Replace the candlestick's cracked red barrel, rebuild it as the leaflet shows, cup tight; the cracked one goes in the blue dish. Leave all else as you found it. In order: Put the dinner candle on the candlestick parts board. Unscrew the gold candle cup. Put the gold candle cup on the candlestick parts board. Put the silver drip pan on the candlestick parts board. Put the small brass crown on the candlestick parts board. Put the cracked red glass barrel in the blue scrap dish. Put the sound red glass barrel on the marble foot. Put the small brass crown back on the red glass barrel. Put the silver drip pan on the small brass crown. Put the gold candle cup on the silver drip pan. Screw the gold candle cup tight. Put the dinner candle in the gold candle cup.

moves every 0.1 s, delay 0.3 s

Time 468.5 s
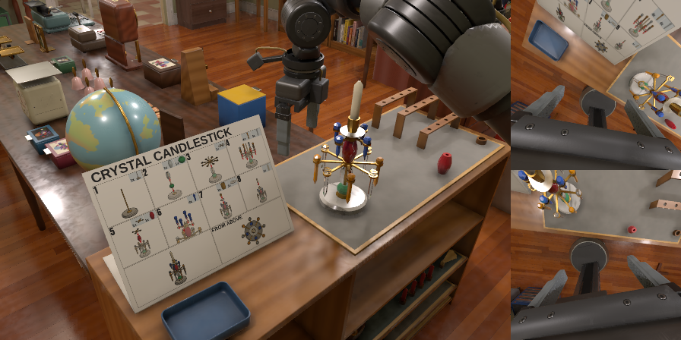C535 R612594469500600500552500585110e655527515 L517602425500600500552500585110e544533368

hold
R500498500 L500498500
R500493500e500493500 L500493500e500494500
R500487500e500486500 L500487500e500486500
R500480499e499480500 L501480500e500480499
R501475499e501477499 L501475499e501477501
R500471500e502475498 L500471500e503475501
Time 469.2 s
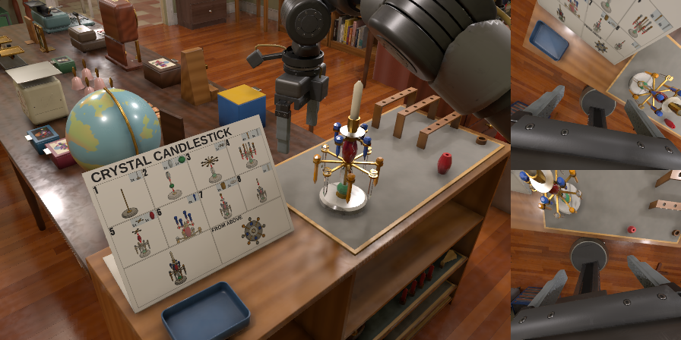C535 R612592469500600500552500585110e655526515 L517600425500600500552500585110e544532368

R500475500e501477499 L500475500e502476501
R500477500e500478500 L500477500e501477500
R500479500e500478500 L500478500e500478500
R500478500e500478500 L500478500e500478500
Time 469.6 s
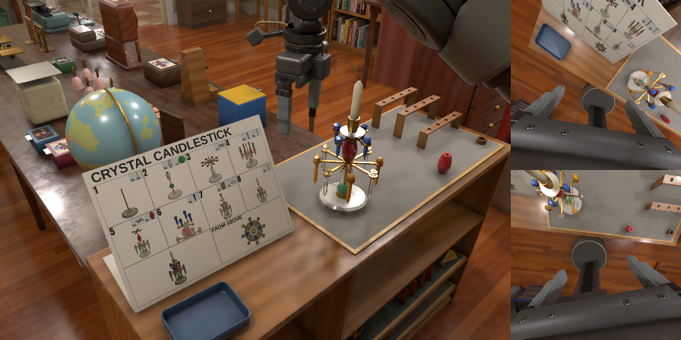C535 R612582469500600500552501585110e656517515 L517590424500600500552500585110e544523369

R501479500e500478501 L500479500e499479500
R501478500e500478500 L500478500e499478500
R500478500e500478500 L500478500e500478500
R500478500e500478500 L500478500e500478500
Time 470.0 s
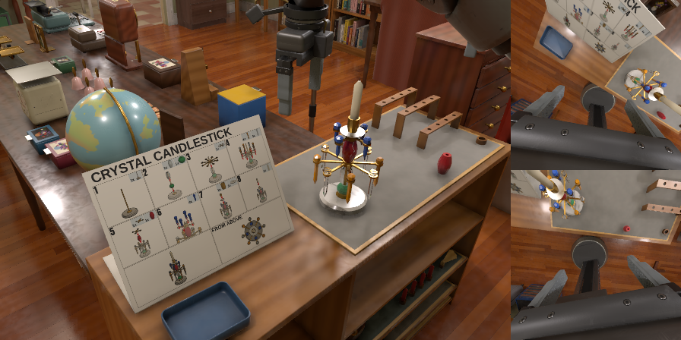C535 R612573469500600500552500585110e656507515 L517581425500600500552500585110e545514369

R500479500e499479500 L500479500e499479500
R500479500e500479500 L500479500e499479500
R500479500e500479500 L500479500e500479500
R500480500e499479501 L500480500e499479499
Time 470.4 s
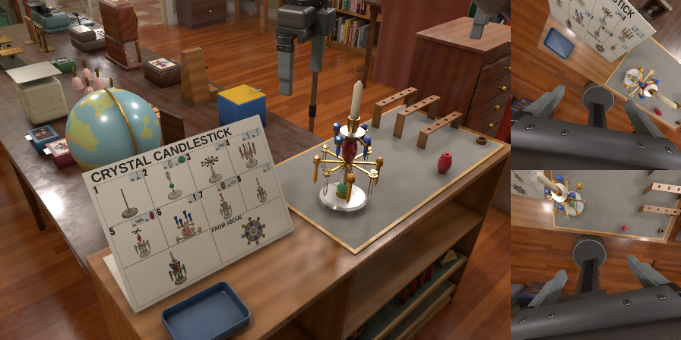C535 R612564469500600500552500585110e656499515 L517572425500600500552500585110e545505369

R500485500e498482502 L500485500e497481498
R500492499e498489502 L500492500e497489498
hold
R500500500 L500500499
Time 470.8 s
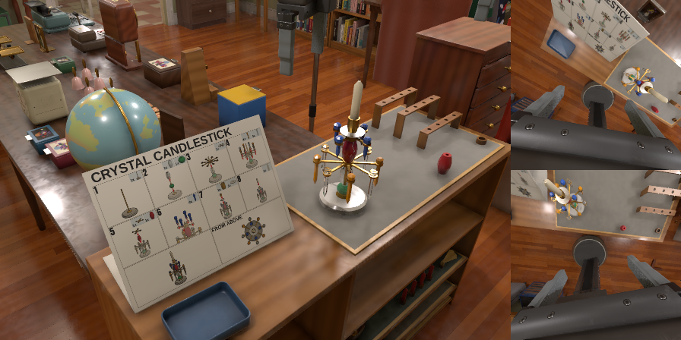C535 R612556469500600500552500585110e656490515 L517564425500600500552500585110e544497369

hold
hold
hold
B501500494
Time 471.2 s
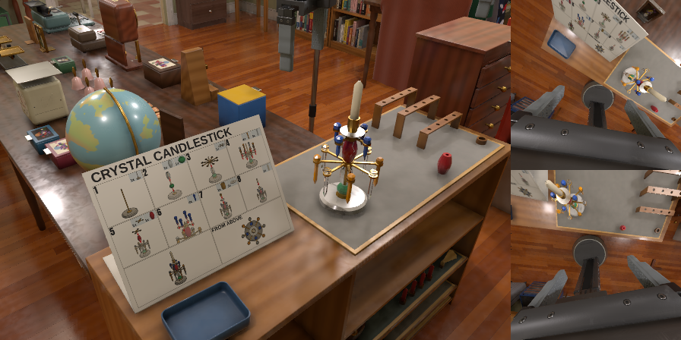C535 R612555469500600500552500585110e655487516 L517563424500600500552500585110e543494368

B502500479
L500500502 B504500461
B505500449
R502500504 B505500449
L502499502 B504500459
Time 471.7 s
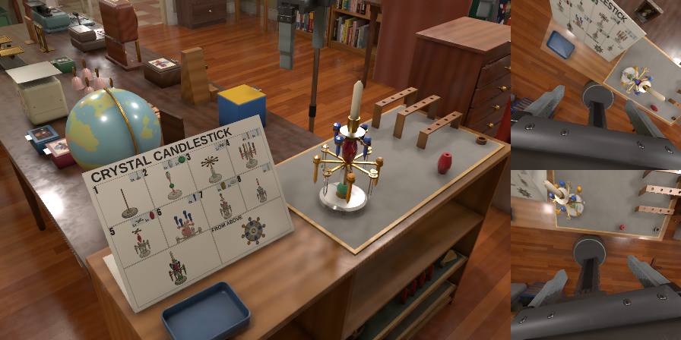C535 R614555470500600500554500584110e658487516 L517563427500600500554500584110e543494371

B502500478
hold
R497499494 L497500494
hold
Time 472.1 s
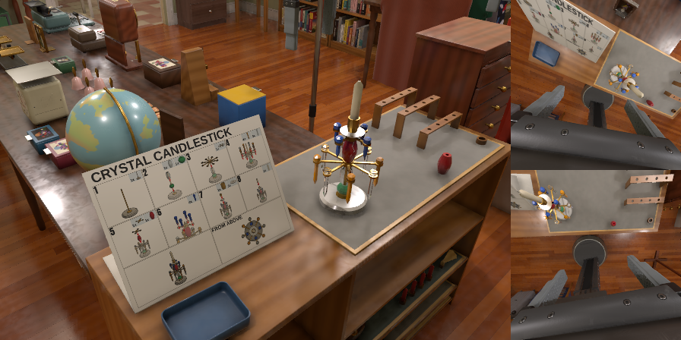C535 R625555479500600499566501575110e675487516 L524563450500600500565500576110e540494390

hold
hold
hold
hold
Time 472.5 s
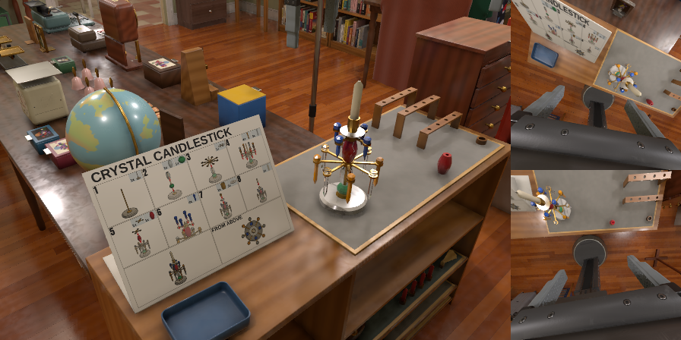C535 R625554477500600500566500575110e676487516 L524563450500600500566500575110e540494391

hold
hold
hold
R495503501500503500460 L498500497500502500500
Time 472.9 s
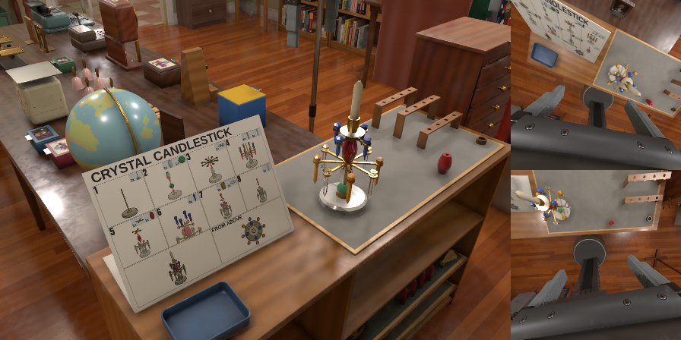C535 R625555478500600500566501575110e676487516 L524563451500600500566500575110e540494391

R489506500500506500460e491497495 L495500492500504500500e499495491
R478511499500511500460e485493489 L488500482500507500500e500489482
R468515497500515500500e480491484 L483499473500510500500e500486475
R462518496500518500462e474492482 L478499464500513500500e495489469
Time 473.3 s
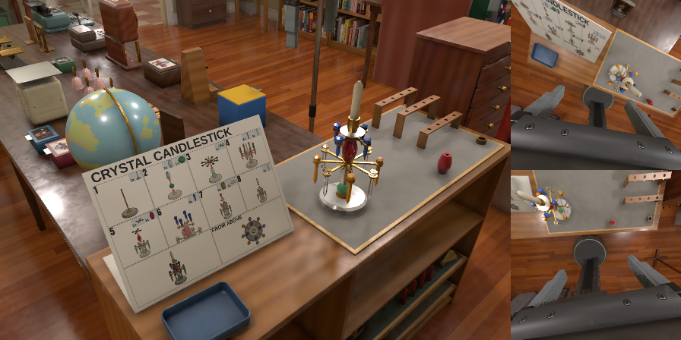C535 R624555478500600500567500574110e675487516 L524563450500600500567500574110e540494390

R459519497500519500500e469497484 L475500461500515500500e492493466
R459520499501519501500 L476500463500515500500
R460520499500519501500 L480500470500513500500
R461520499500519501500 L486499479500509500500
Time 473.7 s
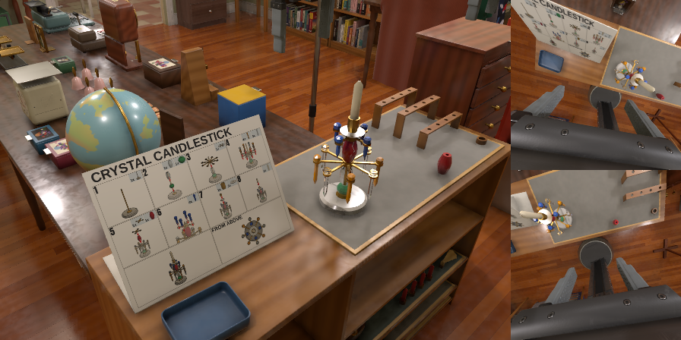C535 R613561478501600500580500560070e667484511 L517563441500600500576500565110e539490381

R461520499500519501500 L492500487500506500500
R461520499500519501500 L497499494
R461520498500519501500
R460520498500519501500
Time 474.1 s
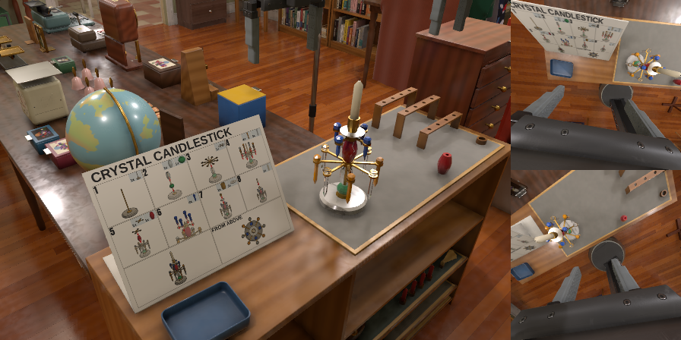C535 R597569477501600500593499536057e652488507 L509563428500600500587500550110e536489370

R460520498500519501500
R460520498500519501500
R460520498501520500500
R461519498501519500500
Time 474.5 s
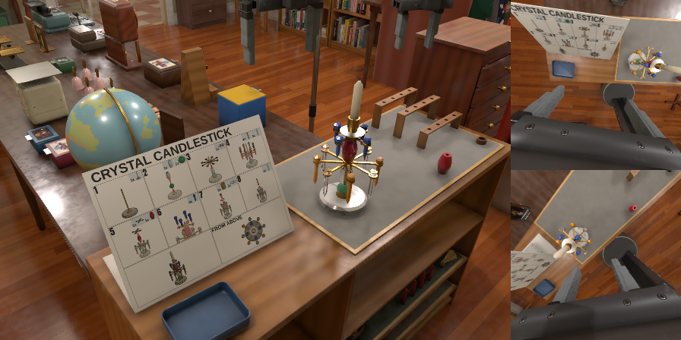C535 R581577477501600500599499510057e637495502 L508563426500600500588500548110e536488369

R464518498500517501500
R472514499500514501500
R482509500500509501500
R492504500500504501500
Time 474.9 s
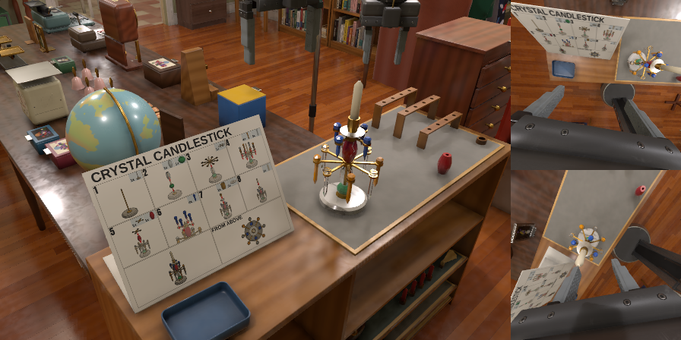C535 R565585477501600500599499483057e623503494 L508563427500600500588500548110e536488369

hold
R500500500
hold
hold
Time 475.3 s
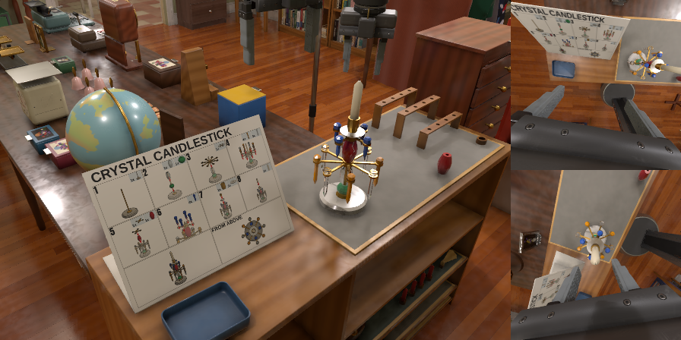C535 R556590476500600500595499470057e617508490 L508563426500600500588500548110e536488369

R499505499500500500490
R499511499
R499521499
R500530500
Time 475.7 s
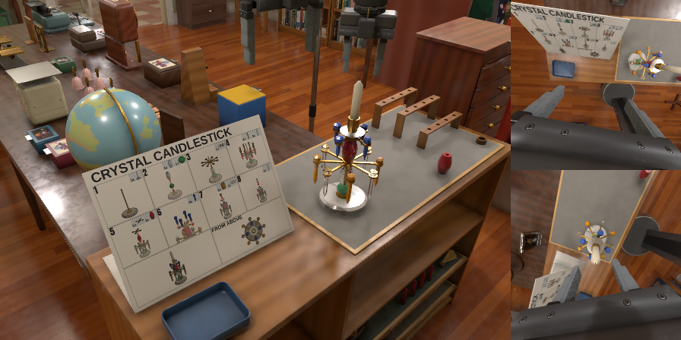C535 R556590476500600500595500470057e617508490 L508563426500600500588500548110e536488369

R500535500
R500533500
R500526500
R500517500
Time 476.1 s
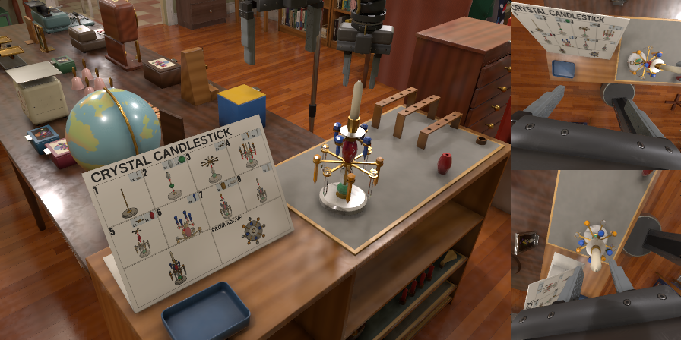C535 R556599476500600500595500470047e615513491 L508563426500600500588500548110e536488369

R500508499
hold
hold
R501500500500501500469
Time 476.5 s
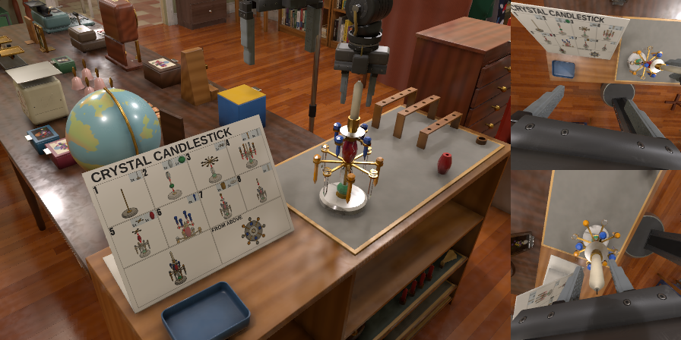C535 R556609476500600500595500470047e613520493 L508563427500600500588500548110e536488369

hold
R500500501500500500500
hold
hold
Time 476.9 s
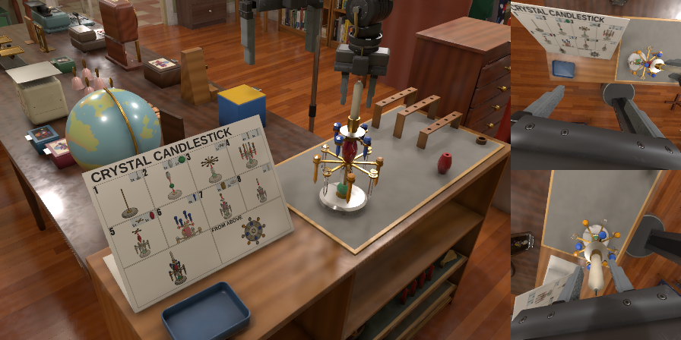C535 R556609476500600500595500469045e613520493 L508563426500600500588500548110e536488369

hold
R500498500
R500493500
R500486500
R501475500
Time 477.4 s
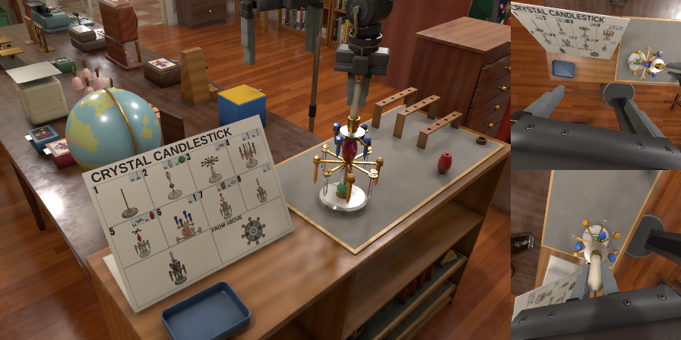C535 R556609476500600500595500469019e613520493 L508563426500600500588500548110e536488369

R504467502500502500500
R518474510500508500500
R533487520500515500500e528483529
R542497526500519500500e534486536 L501500501
